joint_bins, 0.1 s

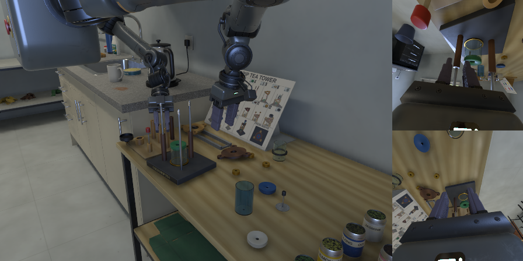R joints 101 60 -117 123 -62 3 55, 378 -238 995, -3 23 -97, -99 -11 1, 46. L joints 76 41 -115 108 -35 14 36, 322 51 897, -30 -60 -74, 89 -45 0, 28. Torso joints 498. Base. Camera -133 -895 1312, 50 78 -38, 84 -55 -2

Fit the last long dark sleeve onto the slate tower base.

124 116 127 117 137 132 128 116 135 135 128 136 121 120 136 76 130 128 128 128
